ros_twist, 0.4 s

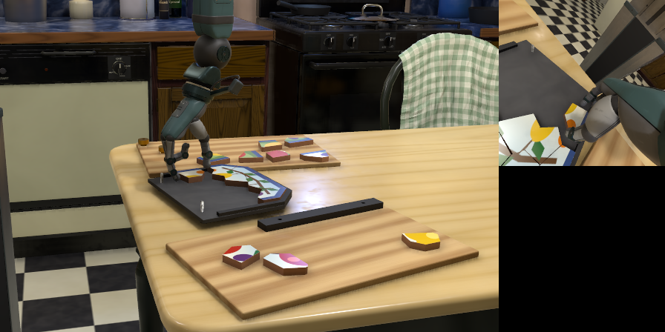R 306 181 786, 24 4 -97, -84 -50 -22, 35, tips 15 12 124, 15 81 126, 7 43 74. Base. Camera 409 -1138 1198, 1 96 -29, 100 0 2

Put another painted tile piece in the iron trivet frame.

twist: {linear: {x: 0.010, y: 0.002, z: 0.000}, angular: {x: 0.00, y: 0.00, z: -0.02}}
gripper: {position: 0.035}
thumb: {thumb_x: 0.000, thumb_y: 0.000, thumb_z: 0.000}
index: {index_x: 0.000, index_y: 0.000, index_z: 0.000}
middle: {middle_x: 0.000, middle_y: 0.000, middle_z: 0.000}
cmd_vel: {linear: {x: 0.000, y: 0.000}, angular: {z: 0.000}}
